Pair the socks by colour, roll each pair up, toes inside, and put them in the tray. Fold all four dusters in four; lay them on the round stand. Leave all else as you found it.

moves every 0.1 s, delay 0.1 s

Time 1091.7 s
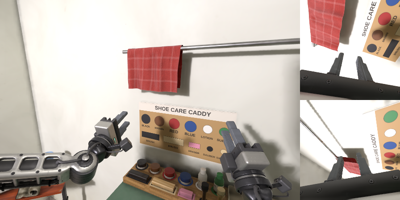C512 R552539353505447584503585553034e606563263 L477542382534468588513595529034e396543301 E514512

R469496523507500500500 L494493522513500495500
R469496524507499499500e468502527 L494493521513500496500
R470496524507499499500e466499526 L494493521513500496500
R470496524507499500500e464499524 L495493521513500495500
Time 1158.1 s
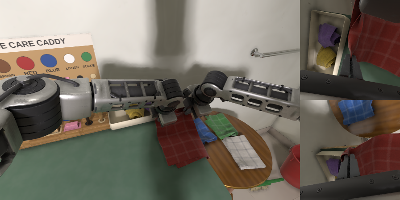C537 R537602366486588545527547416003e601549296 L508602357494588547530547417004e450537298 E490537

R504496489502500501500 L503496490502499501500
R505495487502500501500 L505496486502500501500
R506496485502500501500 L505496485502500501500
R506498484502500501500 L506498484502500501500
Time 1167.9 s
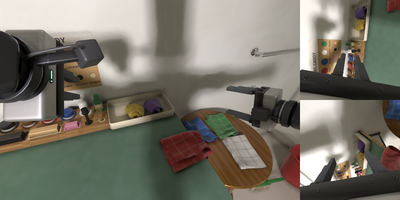C537 R564572351441526576518596481076e626529249 L459540317496564577503577436024e389508270 E490537

R492492511513484507500
R491497504511481506500
R491503498508478504500
R491509492505477502500
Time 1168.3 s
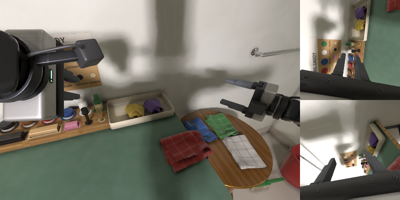C537 R561569356420504560508600505076e624537262 L459540317496564577503577436024e389508270 E490537

R492513487502476500500e492511522
R494517483499476498500e491507522
R497518482498478497500
R500519481496479496500
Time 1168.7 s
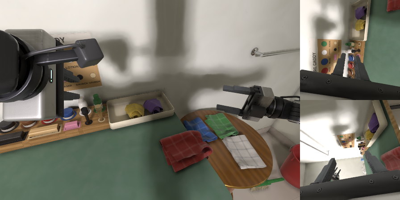C537 R558574351405503532506599509076e621540269 L459540317496564577503577436024e389508270 E490537

R502518482495481496500
R503515484494484496500
R504512487495488496500
R504508490496491496500
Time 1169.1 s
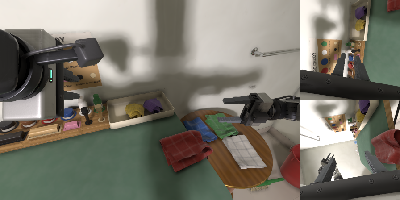C537 R559582343401510504510599504076e617544277 L459540317496564577503577436024e389508270 E490537

R502505494497494497500
hold
R500501499
hold
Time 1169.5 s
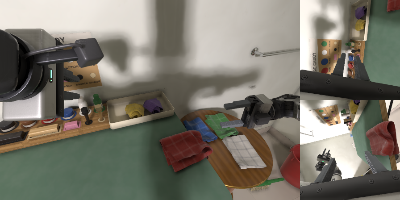C537 R560584340401514494514599501076e616544279 L459540317496564577503577436024e389508270 E490537

hold
hold
R500502500 L500502500
R500507500e499508501 L500507500e500507500
R500514500e500516501 L500515500e500515500
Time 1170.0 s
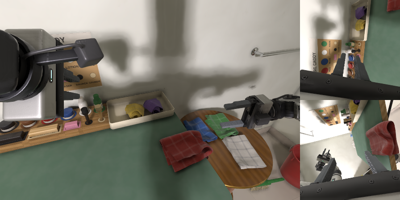C537 R560584340401514494514599501076e616544279 L459540317496564577503577436024e389508270 E490537

R500521500e500521501 L500521500e500521500
R500525501e499523502 L500525500e500524501
R500526501e498524502 L500526500e500524501
R500523500e499523501 L500524500e500522500
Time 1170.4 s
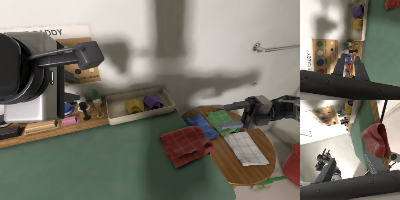C537 R560585340401514494514599501076e615545279 L459541317496564577503577436024e389508270 E490537

R500522499e500522500 L500522500e500521500
R500521499e500521500 L500521500e500521500
R500520500e500520500 L500520500e500521500
R500519500e500521500 L500520500e500521500
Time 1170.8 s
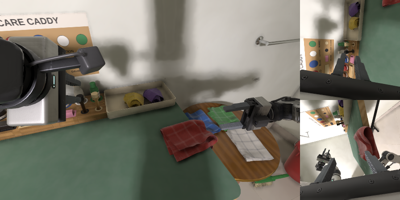C537 R560586340401514494514599501076e615545279 L459542317496564577503577436024e389509270 E490537

R500520500e500521500 L500520500e500520500
R500520500e500520501 L500519500e500519500
R500519500e500519501 L500518500e500519499
R500515500e501519499 L500516500e500518499
